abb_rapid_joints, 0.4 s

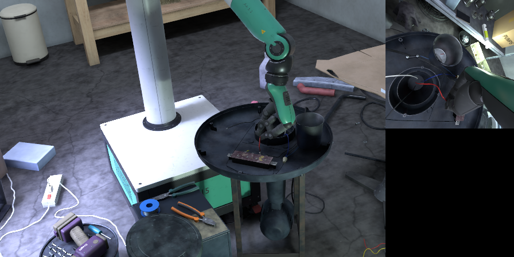R joints -27 23 22 -24 -46 18, 459 134 502, -42 -46 -78, 81 20 -55, 0, tips 22 51 153, 25 66 155, 9 56 79. Camera 1606 -486 1303, -81 29 -51, 39 91 -11
MoveAbsJ [-27.2,23.0,22.2,-23.5,-46.3,18.0], vmax, fine, tool0;
g_MoveTo 0.0;
Set_thumb [21.7,51.1,153.5];
Set_index [25.0,66.2,155.2];
Set_middle [8.7,56.1,78.6];

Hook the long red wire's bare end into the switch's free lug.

MoveAbsJ [-27.7,23.2,20.5,-24.6,-42.5,19.7], vmax, fine, tool0;
Set_thumb [22.5,61.5,150.1];
Set_index [26.8,56.0,151.6];
Set_middle [8.7,56.2,78.7];
